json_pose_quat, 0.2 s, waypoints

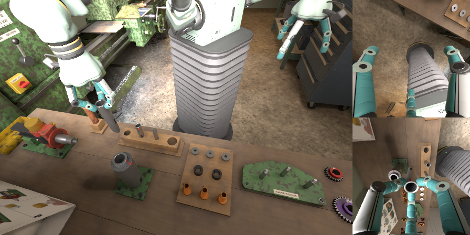R 233 -665 336, -1 0 -100, -7 100 0, 25, tips 0 -20 146, 18 11 146, -18 11 146. L 450 -60 358, 0 0 -100, 0 -100 0, 142, tips 0 82 147, 71 -41 147, -71 -41 147. Base. Camera 647 -686 641, -56 36 -75, 61 78 -8
{"right": {"position": [0.233, -0.665, 0.336], "rotation": [0.005, 0.034, -0.999, 0.000], "gripper": 0.025, "thumb": [0.000, -0.020, 0.146], "index": [0.018, 0.011, 0.146], "middle": [-0.018, 0.011, 0.146]}, "left": {"position": [0.450, -0.060, 0.358], "rotation": [0.001, -1.000, 0.000, 0.001], "gripper": 0.142, "thumb": [0.000, 0.082, 0.147], "index": [0.071, -0.041, 0.147], "middle": [-0.071, -0.041, 0.147]}, "base": [0.000, 0.000, 0.000]}

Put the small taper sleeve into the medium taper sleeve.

{"right": {"position": [0.293, -0.688, 0.340], "rotation": [0.000, -0.001, -1.000, 0.003], "gripper": 0.011, "thumb": [0.000, 0.002, 0.134], "index": [-0.009, -0.005, 0.128], "middle": [0.008, -0.006, 0.128]}}
